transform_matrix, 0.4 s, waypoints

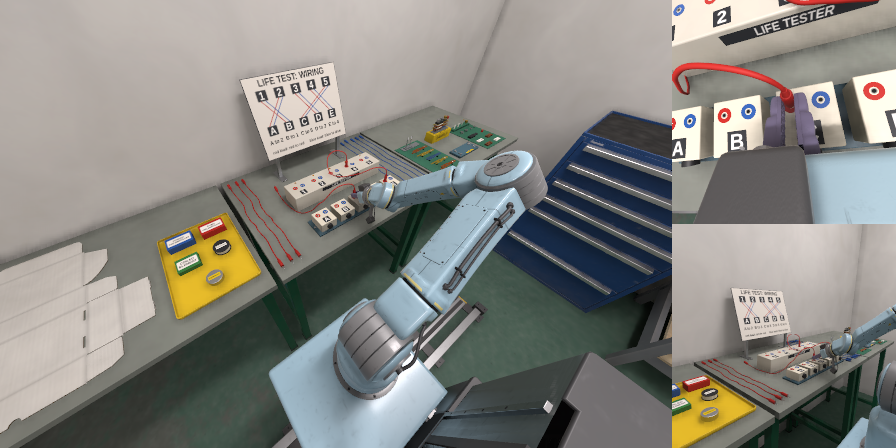R 503 -329 917, 85 0 -53, 0 -100 -1, 11. Base. Camera 3 138 1498, 54 -40 -74, -60 -80 0
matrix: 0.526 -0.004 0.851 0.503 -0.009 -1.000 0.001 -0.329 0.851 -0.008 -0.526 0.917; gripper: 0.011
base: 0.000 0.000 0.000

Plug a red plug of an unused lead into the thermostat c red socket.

matrix: 0.497 -0.003 0.868 0.503 -0.005 -1.000 -0.001 -0.329 0.868 -0.004 -0.497 0.907; gripper: 0.000
